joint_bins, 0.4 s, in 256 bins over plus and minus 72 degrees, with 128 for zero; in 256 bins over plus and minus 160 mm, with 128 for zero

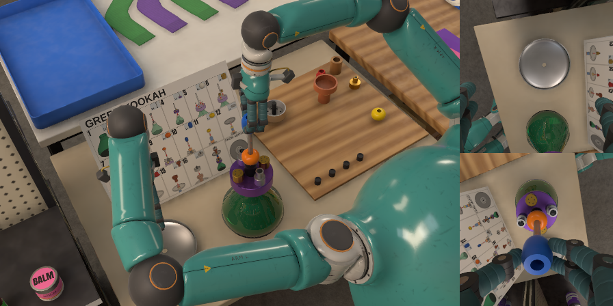R joints 157 27 -82 72 -55 92 105, 416 146 366, 5 11 -99, -92 40 0, 25, tips 0 -22 145, 12 20 146, -12 20 146. L joints 131 103 -81 103 -70 103 10, 453 404 274, 1 0 -100, 93 -36 1, 126, tips 0 75 145, 12 -74 147, -12 -74 147. Torso joints 349. Base. Camera -228 661 1231, 53 -37 -76, -63 -78 -5

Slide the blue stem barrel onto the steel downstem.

123 130 125 140 124 119 133 20 128 128 128 128 128 128 128 128 128 128 128 128 128 128 128 128 255 128 128 128 128 128 128 128 128 128 128 128 128 128
